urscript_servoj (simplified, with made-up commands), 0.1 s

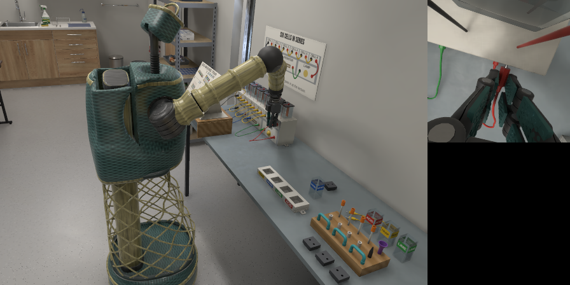R joints 122 2 45 87 -49 -54 54, 769 126 146, 3 1 -100, 10 -100 0, 12. Torso joints 628. Base. Camera -147 -1508 957, 28 84 -46, 96 -29 5
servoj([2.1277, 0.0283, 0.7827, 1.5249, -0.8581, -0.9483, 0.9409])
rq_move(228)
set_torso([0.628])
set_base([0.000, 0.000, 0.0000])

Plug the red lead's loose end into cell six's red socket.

servoj([2.1176, 0.0252, 0.7823, 1.4968, -0.8551, -0.9571, 0.9254])
rq_move(255)
set_base([0.000, 0.000, -0.0001])
